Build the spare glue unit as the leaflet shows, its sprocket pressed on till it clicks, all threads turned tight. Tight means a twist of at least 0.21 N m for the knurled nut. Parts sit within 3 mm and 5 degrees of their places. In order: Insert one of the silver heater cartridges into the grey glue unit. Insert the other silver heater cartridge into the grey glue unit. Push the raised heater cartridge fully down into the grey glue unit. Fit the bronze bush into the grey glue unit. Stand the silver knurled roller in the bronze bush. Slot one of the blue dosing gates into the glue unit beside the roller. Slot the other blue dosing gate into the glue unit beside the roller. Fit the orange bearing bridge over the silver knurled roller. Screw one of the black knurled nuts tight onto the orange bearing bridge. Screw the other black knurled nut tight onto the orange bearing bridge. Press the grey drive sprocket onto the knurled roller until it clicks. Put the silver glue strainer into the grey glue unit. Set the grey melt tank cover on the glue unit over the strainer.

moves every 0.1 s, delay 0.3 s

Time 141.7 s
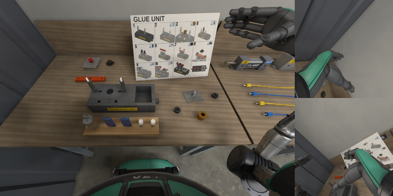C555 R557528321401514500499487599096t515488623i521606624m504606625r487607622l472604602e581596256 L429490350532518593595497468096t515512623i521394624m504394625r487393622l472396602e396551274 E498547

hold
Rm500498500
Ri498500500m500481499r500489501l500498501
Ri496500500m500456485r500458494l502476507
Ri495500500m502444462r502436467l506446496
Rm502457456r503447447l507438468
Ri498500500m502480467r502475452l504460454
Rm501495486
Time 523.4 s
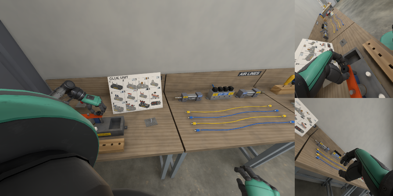C540 R587621282529571565510431571019t515530624i524564625m506564625r490540566l478539559e614561172 L423627364500600501400500491023t516474624i524436625m506435624r491460560l479460554e399573283 E534540

hold
hold
Lt499499499
L501500500t499498499
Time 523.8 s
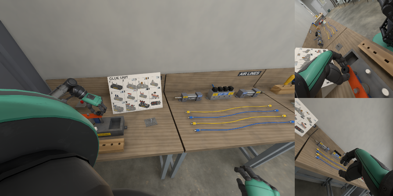C540 R587621283529571565510431571019t515530624i524564625m506564625r490540566l478539559e614561173 L423626364501600500400501501029t516476624i524432625m505432624r491460560l479460555e399572286 E534540

hold
hold
L501500500500477501500
L501500500500454501500
L500500499501446500500t499497500
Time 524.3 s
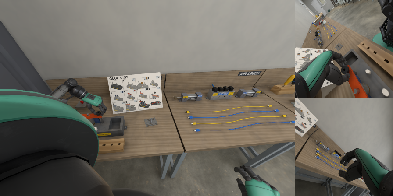C540 R587621282529571565510431571019t515530624i524564625m506564625r490540566l478539559e613561172 L424627364500600500400500501029t516476624i524432625m505432624r491460560l479460555e399572286 E534540

L501499499501445500500t501496500
L501499499501444500500t502496500
L501499500501444500500
L500499501501444500500t502498500
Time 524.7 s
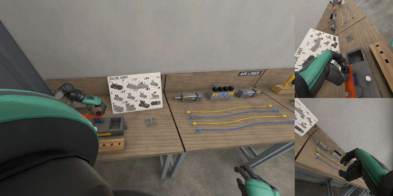C540 R587621282529571565510431571019t515530624i524564625m506564625r490540566l478539559e614561172 L424627364500600500413499450029t513477624i524432625m505432624r491460560l479460555e399578272 E534540

L500499501501444501500
L500499501501444501500t501500500
L499499501501443501500t500499501i499501501m501498501r499500506l500501505
L499498501501443501500t500498500i499501500m501500500r499500505
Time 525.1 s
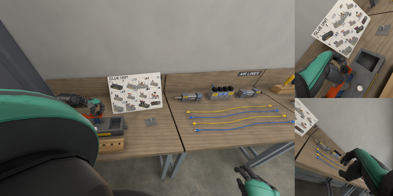C540 R587621282529571565510431571019t515530624i524564625m506564625r490540566l478539559e613561173 L424627364500600499478499403026t515473624i524432625m505432624r491460560l479460555e404585258 E534540

L500498501501451501500t501489498i499505499m501504499r500499502l500500502
L501499500500490501500t502480494i499510497m500510497r500500497l501499498
L500501500499532501500t502479493i499510497m500510497r500500497
L499500499499552500500t502481494m500510497r500500497l501499498
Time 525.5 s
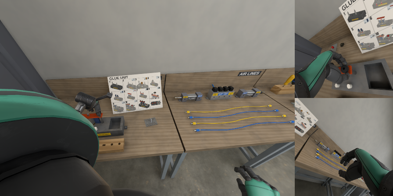C540 R587621282529571565510431571019t515530624i524564625m506564625r490540566l478539559e613561173 L424627364500600500564500423026t515472624i523433625m506431625r490460565l478461559e421599265 E534540

L500500499500555500500r500500497l500500498
L501501500500556500500i499508498l500500498
L501501501499556499500t500482494r500500497l500500498
L501501501499556499500
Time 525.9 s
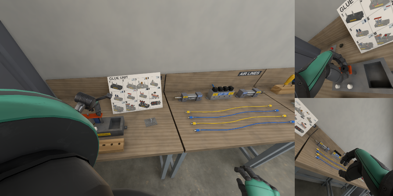C540 R587621283529571565510431571019t515530624i524564625m506564625r490540566l478539559e613561173 L424627364500600499535499406020t516469624i523436624m506433625r490460562l479460556e414594260 E534540

L501501501500555499500i499507498r500499497l500499498
L501501501500555499500
L502501501499556499500t500485495i499504499m500506498
L502501501499556499500t500494499i500501500m500502500r500500501l500500501
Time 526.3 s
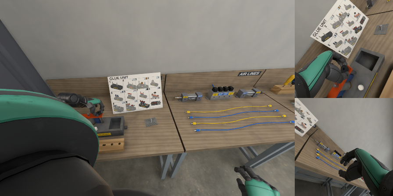C540 R587621283529571565510431571019t515530624i524564625m506564625r490540566l478539559e614561173 L423626364499600500446499416020t516470624i523437624m506434624r490460559l479460554e398578264 E534540

L502500501499549499500t500499500i500499500m500499500
L502500501500510499500t499500500i500498500m500497500r500501501
L502501500500468500500t498500499i500497500m500496500
L501501498500449500500t498499499i500497500m500496500l500501500
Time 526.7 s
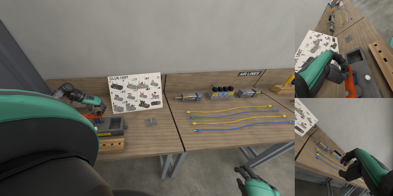C540 R587620283529571565510431571019t515530624i524564625m506564625r490540566l478539559e614561173 L423627364499600501404499472021t517472624i523437624m506435624r490459557l478459552e397573278 E534540

L501500499500445500500t500499499i500497500
L501500500500443500500m500499500
L501499501501443500500
L500499501501444500500t500501500i500499500r500500502l501500501
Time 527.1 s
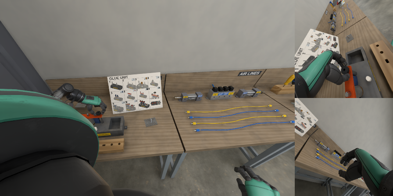C540 R587621282529571565510431571019t515530624i524564625m506564625r490540566l478539559e614561172 L423627364499600500413500451028t514477624i523434624m506432624r490460558l478459553e397575272 E534540

L500499500501444500500i500498501m500499501r500500503l501501503e524529488
L500499501501443500500r500500503l501501504
L499499501501442500500t499498501i500500501m500501501r500500506l500501505
L499498501501443501500t499496500i500504500m500504500l500500504
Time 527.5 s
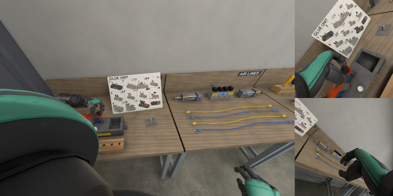C540 R587621282529571565510431571019t515530624i524564625m506564625r490540566l478539559e613561172 L423627364500600499487499401029t516476624i523432624m506431624r490460559l478460554e403585258 E534540

L500498501501451501500m500505500
L501499501500489501500t500498500i500501500m500501500
L500500500499530501500t501492498i500503499m500503499r500499499l500500499e478485484
L499500498499551501500t502485496i499506498m500507497r500500497l501500497
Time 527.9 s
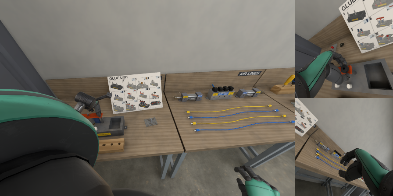C540 R587620282529571565510431571019t515530624i524564625m506564625r490540566l478539559e613561172 L424626364501600500563500423026t515474624i523433625m506432625r490460565l478461559e418597265 E534540

L500500498500555500500t501481494i499509497m500509496
L500500500500556499500t500481494m500510496r500500497
L500500500500556499500i499509497r500500497l501500497
L501500500500554499500i499508498
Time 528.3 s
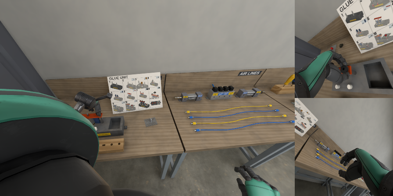C540 R587620282529571565510431571019t515530624i524564625m506564625r490540566l478539559e613561172 L424627364499600499535499406022t516471624i523435625m506433625r490460565l479461559e410591260 E534540

L501500501500553499500t500482494r500500497
L500500501500554499500r499500497l500500498
L501500501500555499500t500484496i499505499m500507498r500500498
L502500502499556499500t500494498i500502499m500503499r500500501l500500499
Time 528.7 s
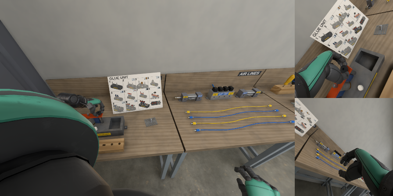C540 R587620282529571565510431571019t515530624i524564625m506564625r490540566l478539559e614561173 L424627363499600500455499410021t516471624i523436624m506433624r491460561l479461555e397577261 E534540

L502499502499551499500t500499500i500499500m500499500l500500501
L502499502500514500500t500500499i500498500m500497500
L502500501500471500500t499499499i500497500m500496500
L501501498500450500500t498499499i500496500m500496500
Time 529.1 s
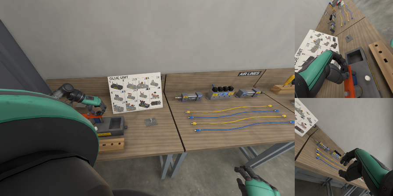C540 R587620283529571565510431571019t515530624i524564625m506564625r490540566l478539559e614561173 L424627364500600500402500480022t517473624i523437624m506435624r491460559l479461553e396569283 E534540

L500500498500445500500m500498500
L501499499500443500500t501498500e505515459
L501499500500443500500t501497500e514523466
L500499501501443500500t501500500r500500502l501500502
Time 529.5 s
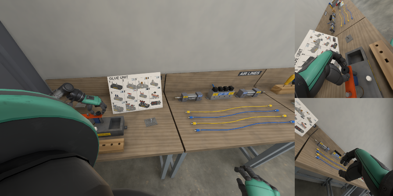C540 R587620282529571565510431571019t515530624i524564625m506564625r490540566l478539559e614561172 L424627364499600500412500452029t515477624i523434624m506431624r491460560l479461554e396573272 E534540

L500499502501443500500t500502500i500498501m500499501l500500503
L500499501501443501500l500500504e531534499
L499499501501443501500t499499501m500500501r499499504l500500504
L499498501501443501500t499496500i500503500m500504500
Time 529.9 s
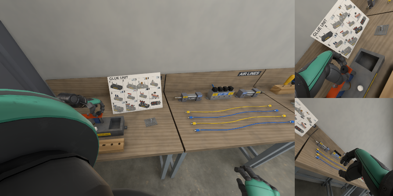C540 R587621282529571565510431571019t515530624i524564625m506564625r490540566l478539559e613561173 L424627363500600499475499403028t516474624i523433624m506430624r491460561l479461555e400581258 E534540

L500498501501445501500t499496500i500504500m500505500
L501498501501463501500t500496500m500505500r500500501
Lt500496499i500501500m500501499l500500499
Lt501488497i500503499m500505498r500500498l500500497
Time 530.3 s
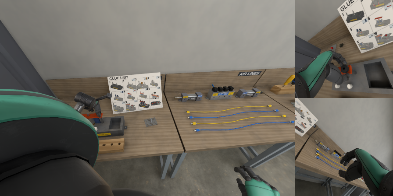C540 R587621283529571565510431571019t515530624i524564625m506564625r490540566l478539559e613561173 L423627364500600499554499416029t515475624i523431625m506430625r490460565l479461560e414595262 E534540

L500499499500499500500t502481494i499507498m499508496r500500497
L500499499500502500500t501488497i499505499m500506498l501500497
L499500500500520500500t501488497i499506499m500508498r500500497l501499497e483491486
L499500500500542500500t500487496i499507498m500509497r500500497
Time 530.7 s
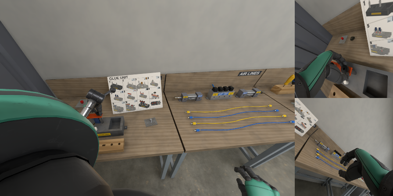C540 R587621282529571565510431571019t515530624i524564625m506564625r490540566l478539559e613561172 L424627364500600500578500437023t515472624i523434625m506432625r490460565l479461559e421599268 E534540

L500500499499553500500t500486496m500508497l500500498
L500501500499556500500t500484495r500500497l500500498
L501501500500556499500t500482495i499508498m500510497l500500498
L501501500500556499500t501481494m499510497r500499497l500499498
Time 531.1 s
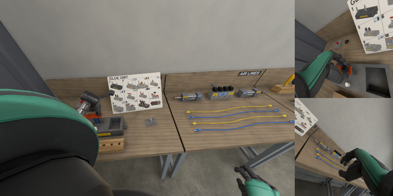C540 R587621282529571565510431571019t515530624i524564625m506564625r490540566l478539559e613561172 L423627364500600499555500417021t516471624i523435625m506434625r490460561l479460555e414595262 E534540

L501501500500555499500l500499498
L501501500500553499500r500499498
L501501501500554499500
L501501501499555499500t501484495i500504498m500507497r500499499l500499499
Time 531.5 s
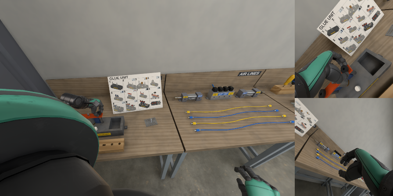C540 R587620283529571565510431571019t515530624i524564625m506564625r490540566l478539559e614561173 L424626364499600499466499406021t515471624i523436625m506434625r490459558l478459553e398578261 E534540

L502501501499556499500t500493498i500502499m500502499
L502500501499553499500t499500500i500499500m500499500r500500501l500500501
L502500501500519499500t499500500i500498501m500498501l500501501
L502500501500475500500t499499500i500497501m500496501
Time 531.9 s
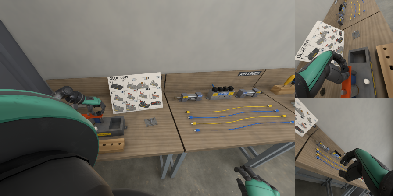C540 R587620283529571565510431571019t515530624i524564625m506564625r490540566l478539559e614561173 L423626364499600500414499449021t515472624i523437624m505435625r490459557l478459551e396573272 E534540

L502501499500451500500t499499499i500497500m500496500
L501500498500445500500t500500499i500497500m500496500
L500499499500444500500m500498500
L501499501501443500500t502499499e513522465
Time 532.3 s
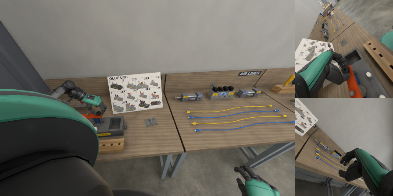C540 R587621282529571564510431571019t515530624i524564625m506564625r490540566l478539559e613561172 L423627364499600500407499463027t514476625i523435625m505433625r490459558l478459552e396573273 E534540

L501499501501443500500t501500500i500498500r500500502l501500502
L500499501501443500500m501499500l501502503e526532485
L499499501502443501500t500501501i500498501r500501506l501502503
L500498501502443501500t500500501i501500501m501501500r500501507l500501506
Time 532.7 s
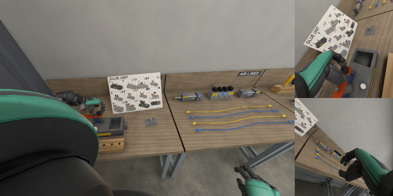C540 R587621283529571565510431571019t515530624i524564625m506564625r490540566l478539559e614561173 L424627364500600499464499407029t515476623i523432625m505430625r490459558l478459552e400581259 E534540

L500498501501443500500t500496500i501503500m500505500l500500505
L500498501501446500500t500495500i500505500
L500498501500480501500t500499500i500501500m500501500e511508512
L501500500500524501500t500494499i499503499m500501499r500500499l501500499
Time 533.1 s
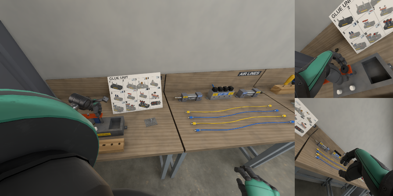C540 R587621283529571565510431571019t515530624i524564625m506564625r490540566l478539559e613561173 L424627364500600500534500406032t515477624i523430626m506430625r491460563l479461556e410592259 E534540

L500500499500549500500t501488496i499506498m500505497r500500497l501500497
L500499499500555500500t502481494i499509497m500509496
L500499500500556500500r500500497
L501499500500556500500t500482495i499510498m500510497r500500497l500500498
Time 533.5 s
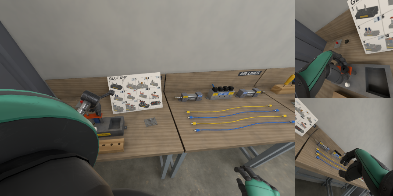C540 R587621282529571564510431571019t515530624i524564625m506564625r490540566l478539559e613561172 L423627363500600499557500418026t515473624i524434625m506432625r490460566l479461559e414595262 E534540

L501499501500555499500l500500498
L501499501500553499500r500500497l500499498
L501499500500553499500t500481494i499507498r500500497l501499498
L501500500499555499500t500482494i499505498m500507498l500500498
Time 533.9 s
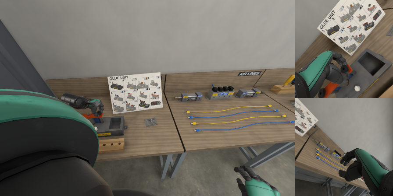C540 R587620282529571565510431571019t515530624i524564625m506564625r490540566l478539559e614561173 L424627363499600499468499405022t516471624i524436625m506433624r491460562l479461556e398578260 E534540

L502500501499556499500t500492498i499502499m500503499r499500500l500501500
L502499501499554499500t501500500i500499500m500499500r500500502l500501501
L502499501500523499500t500501500m500498500r500500502
L502499501500479500500t498501500i500498500m500497500l500500501
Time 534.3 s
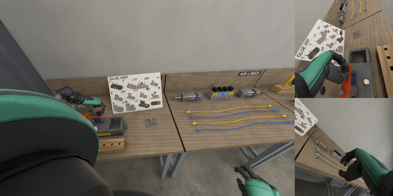C540 R587620283529571565510431571019t515530624i524564625m506564625r490540566l478539559e614561173 L423627364499600500415499448022t516472624i524437625m506434624r491460559l479460554e396573272 E534540

L502500499500452500500t498500499i500497500m500497500
L501500498500445500500t499500499i500496500m500497500
L500500498500444500500m500499500
L500499500501444500500e512522464
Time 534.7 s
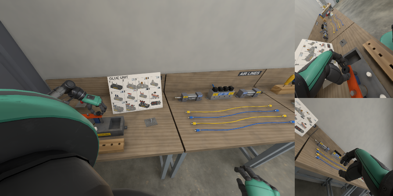C540 R587621282529571564510431571019t515530624i524564625m506564625r490540566l478539559e613561172 L423627364500600500403500474027t517477625i524436625m506433624r491460561l479461555e396571278 E534540

L501499501501444500500i500498500m500500501r500500502l500500502
L501499501501443500500t499500501i500497501m500499501e526532484
L500499501501443501500
L500499501501443501500i500500501m500501500r499500504l501500503
